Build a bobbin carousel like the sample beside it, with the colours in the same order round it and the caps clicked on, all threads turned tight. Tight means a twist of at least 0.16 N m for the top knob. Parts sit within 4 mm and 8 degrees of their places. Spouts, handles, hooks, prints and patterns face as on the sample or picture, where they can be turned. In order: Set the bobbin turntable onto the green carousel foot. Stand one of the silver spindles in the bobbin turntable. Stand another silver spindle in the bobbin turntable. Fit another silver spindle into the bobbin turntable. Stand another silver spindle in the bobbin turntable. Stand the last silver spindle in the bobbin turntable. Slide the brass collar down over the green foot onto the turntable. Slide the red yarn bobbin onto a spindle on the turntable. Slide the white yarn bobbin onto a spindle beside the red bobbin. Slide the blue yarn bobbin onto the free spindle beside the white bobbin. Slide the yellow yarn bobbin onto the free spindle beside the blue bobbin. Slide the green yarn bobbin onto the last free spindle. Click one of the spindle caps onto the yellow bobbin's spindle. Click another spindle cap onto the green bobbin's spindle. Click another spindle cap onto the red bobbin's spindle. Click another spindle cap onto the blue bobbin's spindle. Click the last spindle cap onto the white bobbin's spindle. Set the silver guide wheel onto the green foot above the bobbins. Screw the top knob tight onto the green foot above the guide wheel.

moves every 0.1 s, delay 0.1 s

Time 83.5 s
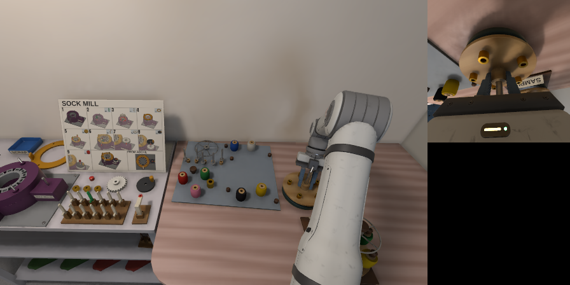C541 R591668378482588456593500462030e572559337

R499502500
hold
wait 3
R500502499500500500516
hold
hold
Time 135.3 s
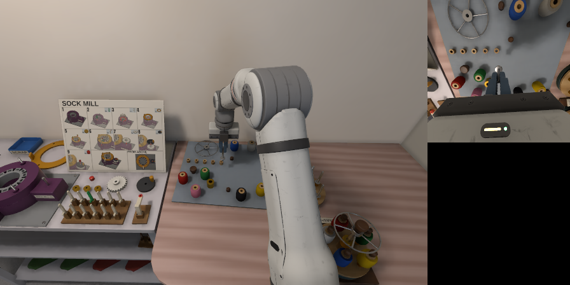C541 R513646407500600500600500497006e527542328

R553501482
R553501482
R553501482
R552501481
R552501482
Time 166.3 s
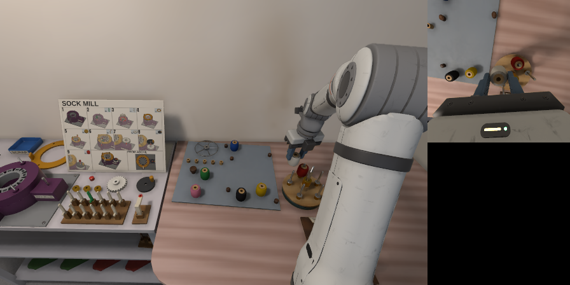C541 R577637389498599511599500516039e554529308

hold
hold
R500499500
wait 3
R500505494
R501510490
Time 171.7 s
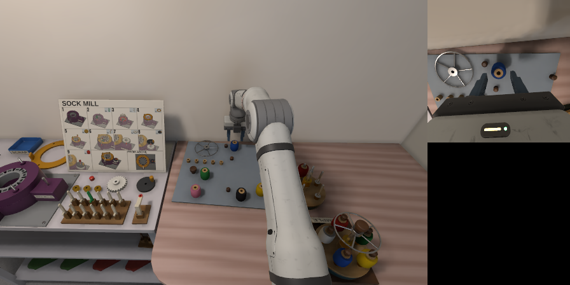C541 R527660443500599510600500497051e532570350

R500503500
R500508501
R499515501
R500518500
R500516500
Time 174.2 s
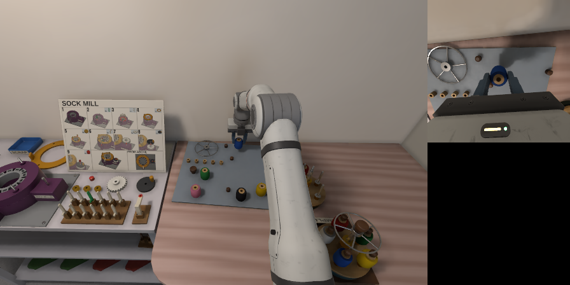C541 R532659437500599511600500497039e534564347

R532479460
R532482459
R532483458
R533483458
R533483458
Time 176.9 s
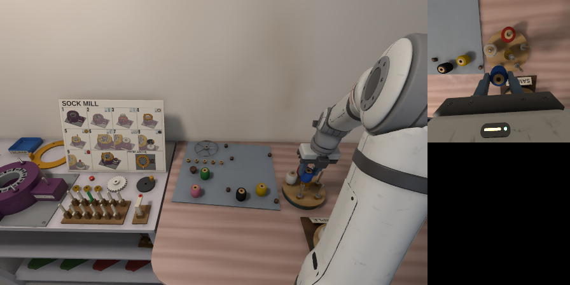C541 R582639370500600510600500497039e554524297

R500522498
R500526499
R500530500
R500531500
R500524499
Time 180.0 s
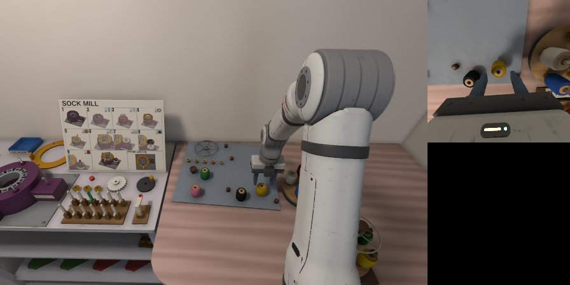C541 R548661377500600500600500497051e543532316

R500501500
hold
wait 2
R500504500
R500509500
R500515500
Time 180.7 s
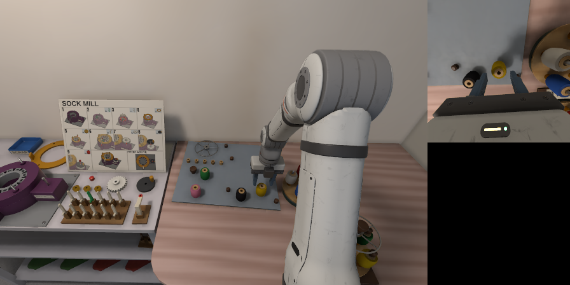C541 R548662378500600501600500497051e543533317

R500518500
R500516500
R500511500
R501505500
hold
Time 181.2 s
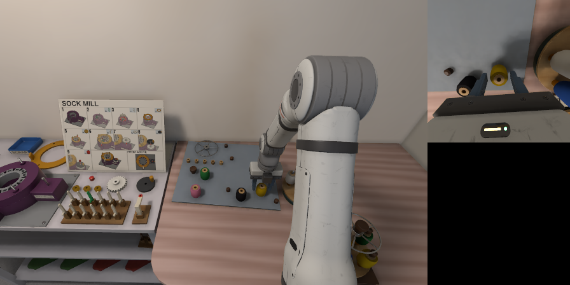C541 R548669377500600500600500497051e543536322

R500500500
hold
R500499500500500500485
hold
R500500500
hold
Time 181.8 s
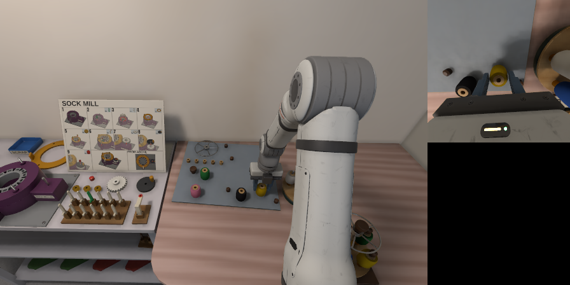C541 R548670378500600500600500497040e543537322

hold
hold
R500493500
R502483500
R509469499
R518458498
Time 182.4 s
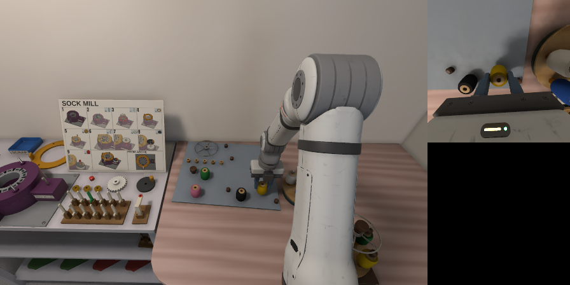C541 R549665377500600500600500497039e544535320

R528454497
R535456496
R540459495
R542461495499500500500
R544462495
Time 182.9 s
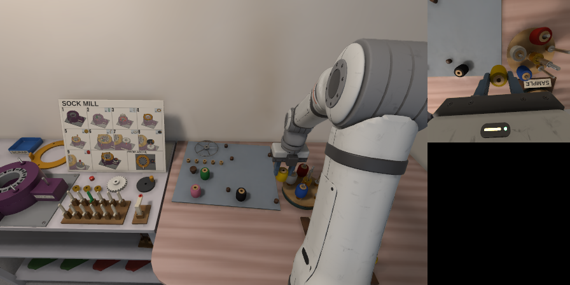C541 R565643375500600501600500497039e548527306

R545464495
R547467495
R548473494
R547491495
R543510495
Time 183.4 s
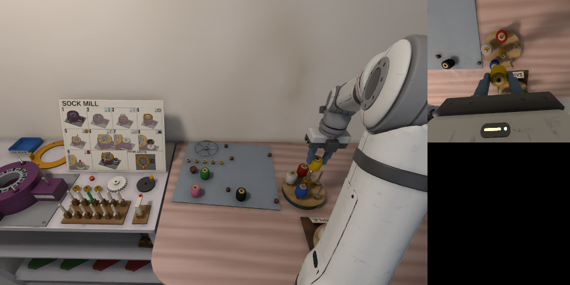C541 R590626372500600500600500497039e554524298

R529525497
R513529498
R503522499
R500511500
R500504500
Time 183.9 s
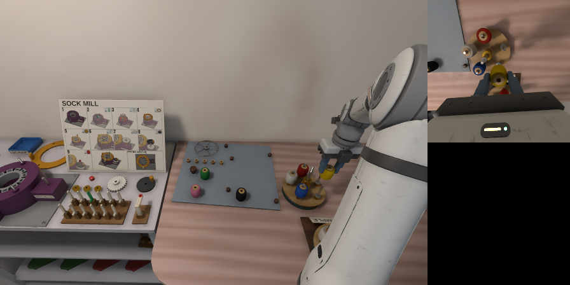C541 R600637371500600500600500497039e562528303

R499502500
hold
hold
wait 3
R500504494
R499510489
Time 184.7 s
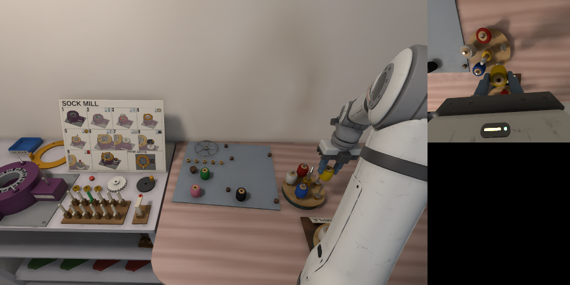C541 R600638371500600500600500497039e562528304

R499514489
R500516494
R500521497
R500526499
R500530500
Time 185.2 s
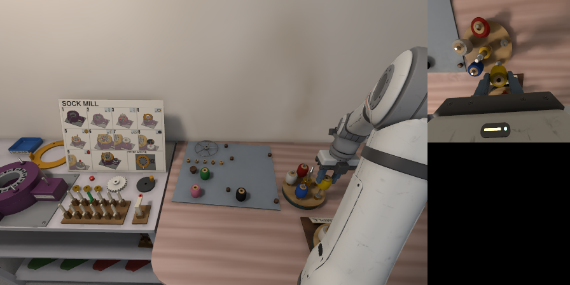C541 R599647367500600500600500497039e563529305

R500531500
R500524499
R500514499
R500505500
hold
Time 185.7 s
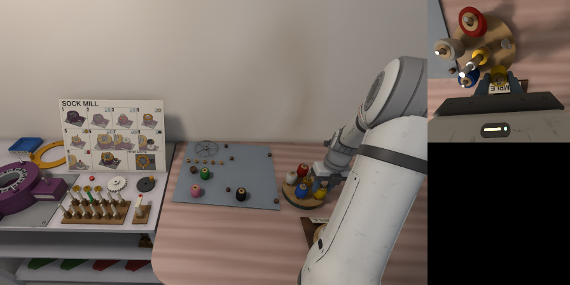C541 R599659367500600500600500497039e567534311

hold
R500500500
R500500500500500500513
hold
hold
hold
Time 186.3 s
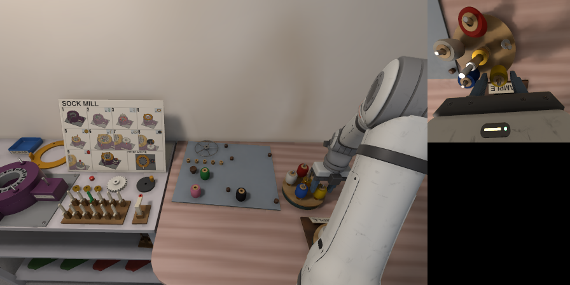C541 R599659367500600500600500497052e567534311

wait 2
R500493500
R500484500
R499470500
R497459501
R487454504
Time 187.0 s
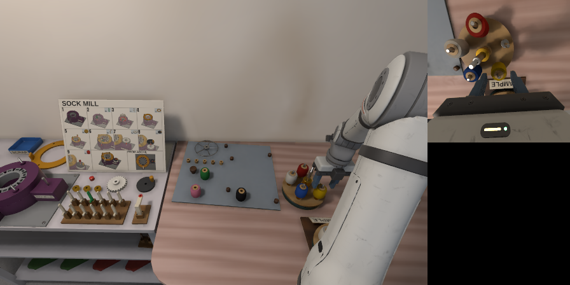C541 R599650367500600500600500497052e565532308

R476457507
R462470511
R454485513
R449499514
R448507515
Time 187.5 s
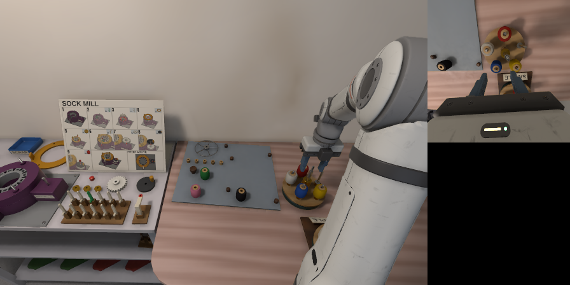C541 R582635372500600500600500497052e555525300

R448512515
R449513514
R449514514
R449514514
R449514515
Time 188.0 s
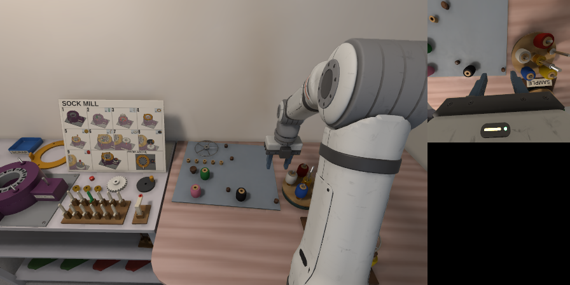C541 R555641380500600499600500497052e546527306

R449513515
R449513514
R449513514
R449514514
R449514514
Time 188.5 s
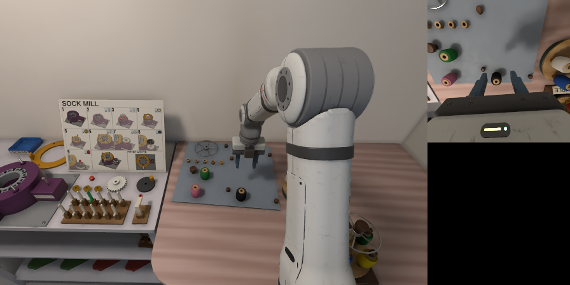C541 R529648388500600499600500497052e535531315

R449514515
R449514515
R451515514
R453515513
R462514510
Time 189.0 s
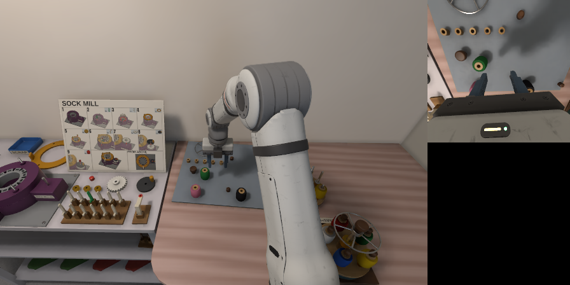C541 R503656395500600499600500497052e523539324

R472513507
R484509504
R492506502
R498502501501500500500
hold
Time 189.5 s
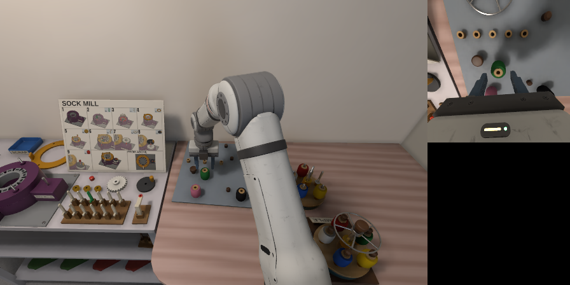C541 R492661398500600499600500497052e515546329

R500500500
hold
hold
hold
R500503500
R500508500
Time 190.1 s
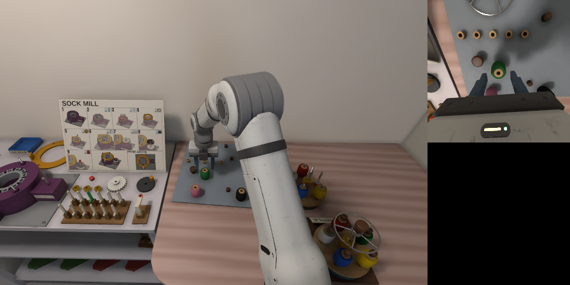C541 R492661398500600500600500497052e515546329

R500515500
R500519500
R500517500
R500511500
hold
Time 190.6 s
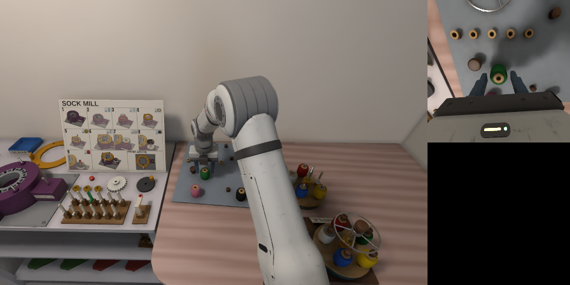C541 R492668398500600500600500497052e514549332

hold
hold
hold
R500500500500500500485
hold
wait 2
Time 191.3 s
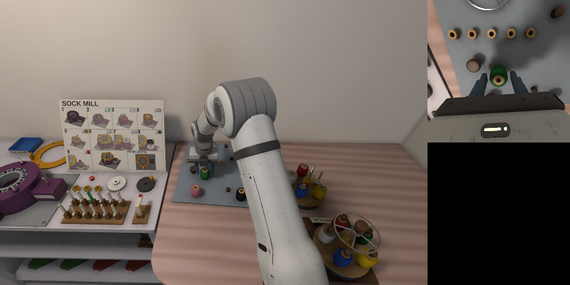C541 R492669398500600500600500497047e514550333

hold
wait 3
R501492500
R505484499
R518474498
R533470497
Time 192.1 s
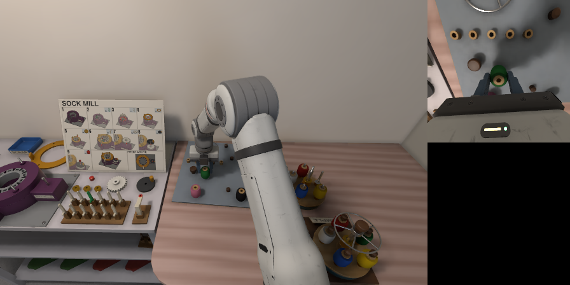C541 R492666398500600500600500497039e515548331

R545470496
R550474495
R553478494
R555480494
R555480494
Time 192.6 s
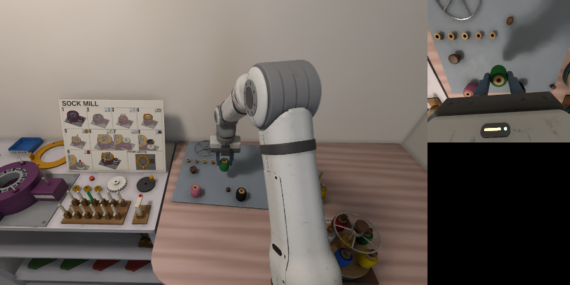C541 R515652396500600500600500497039e528538323

R554480495
R554481495
R555482495
R555481494
R555480495
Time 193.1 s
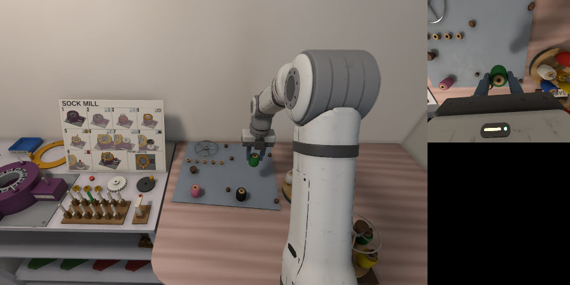C541 R543643393500600500600500497039e540532316

R555480495
R555481495
R554482495
R554482494
R555483495
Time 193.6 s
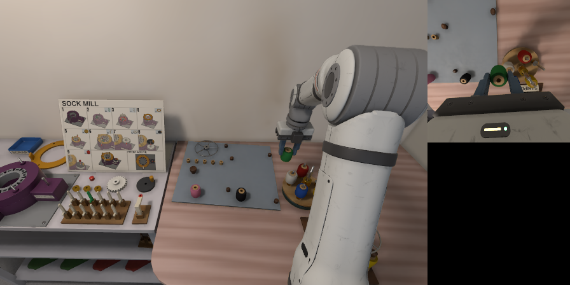C541 R572633390500600500600500497039e551530311

R556487495
R555497494
R551508494
R537520496
R521525499500500500500
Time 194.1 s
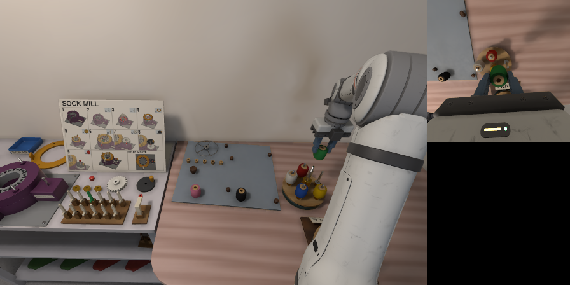C541 R600629387500600500600500497039e563533311

R507520499
R502511499
R500504499
hold
hold
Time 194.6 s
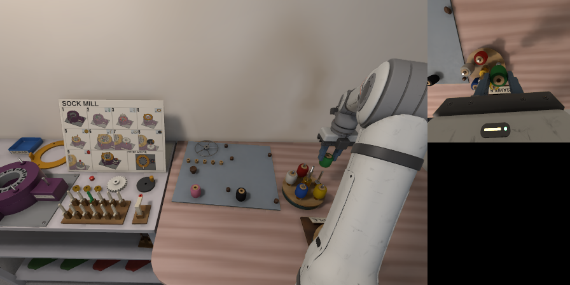C541 R606637387500600500600500497039e567536314

hold
R500500500
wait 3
R499504495
R499510490
R499514490
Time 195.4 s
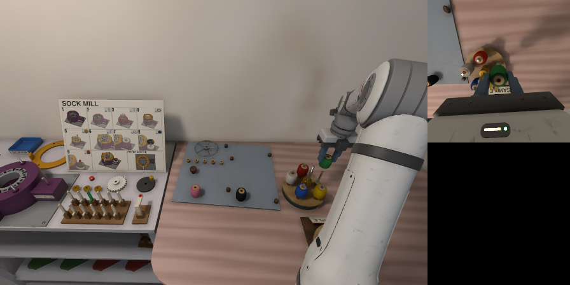C541 R605639385500600500600500497039e567536314

R500516494
R500521498
R500526499
R499531500
R499532500
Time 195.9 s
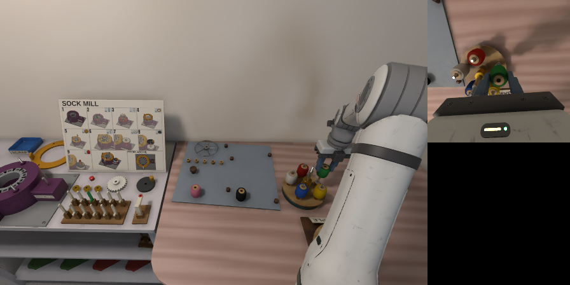C541 R605650383500600500600500497039e568538316

R500524500
R500514499
R500505499
hold
hold
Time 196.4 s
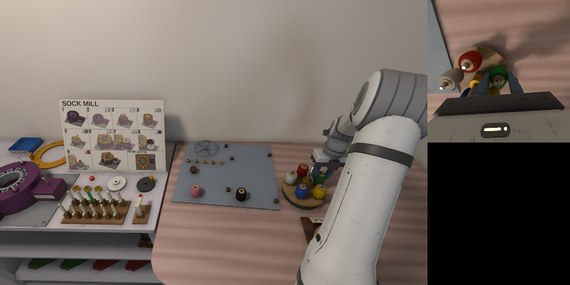C541 R605659383500600500600500497039e571542320

R500500500500500500513
hold
hold
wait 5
R500493500
R500484501
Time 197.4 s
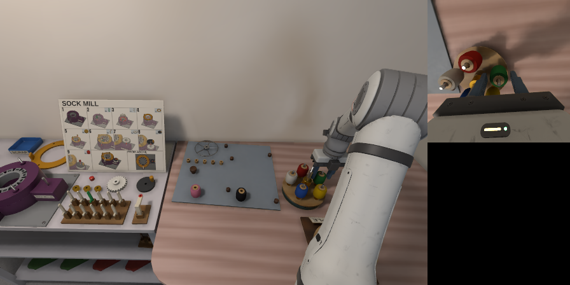C541 R605659383500600500600500497052e571542320

R498470503
R494462507
R484471521
R474489534
R468507543
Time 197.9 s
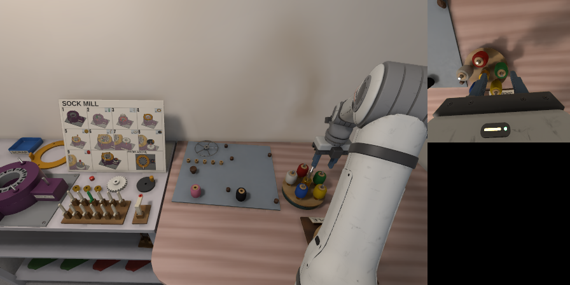C541 R602645387500600501600500497052e567538318

R467516542
R468520540
R469522540
R469524540
R469524540
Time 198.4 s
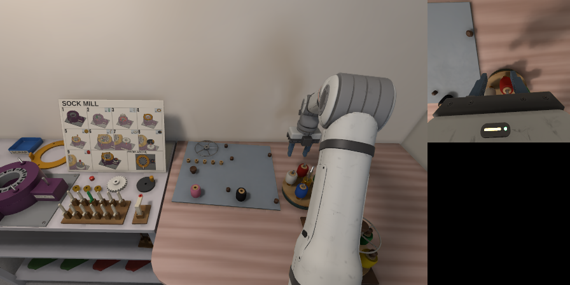C541 R586652409500600500600500497052e561548332

R470524539
R472524536
R477522529
R483518522
R490512512
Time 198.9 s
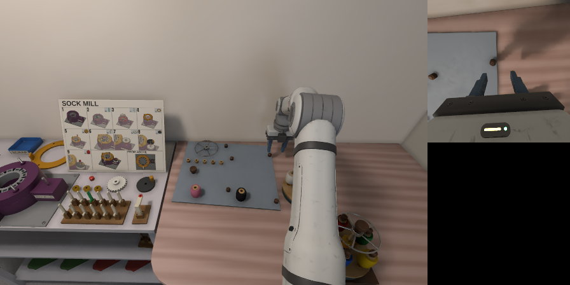C541 R571665427500600500600500497052e555565346

R496507506
R499502502
hold
hold
hold
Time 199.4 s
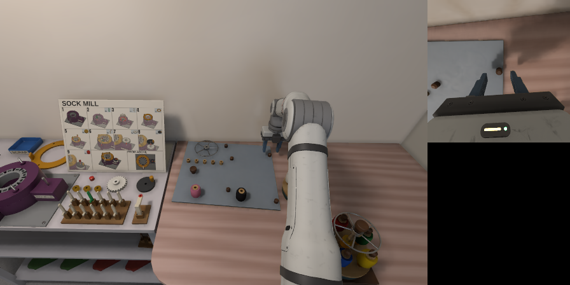C541 R568668431500600500600500497052e554569349

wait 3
R501504500500500500478
R501508500
R501513500
R500516499
R500514499
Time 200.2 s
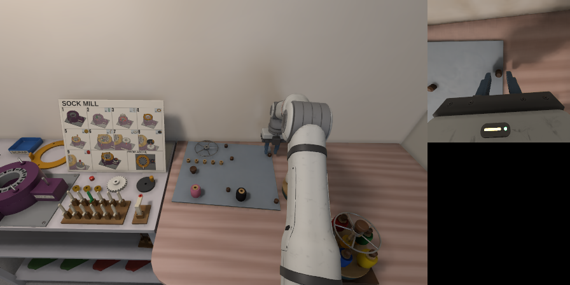C541 R569672431500600500600500497030e554571350

R500509500
R500504500
hold
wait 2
R500499500500500500479
hold
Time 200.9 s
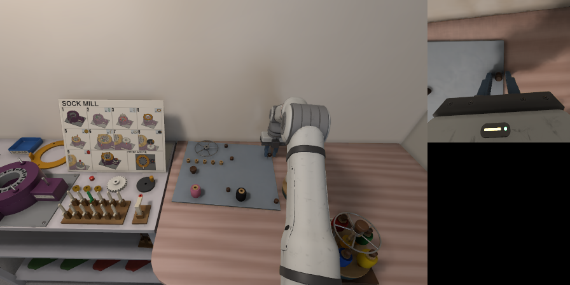C541 R569676431500600500600500497030e554573351

hold
hold
hold
hold
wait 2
R500494500
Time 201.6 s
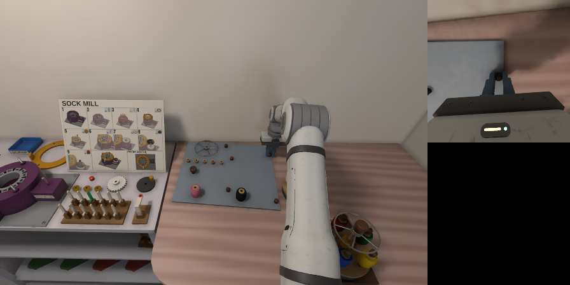C541 R569676431500600500600500497016e554573351

R501485499
R502471495
R505461490
R509456482
R513458473
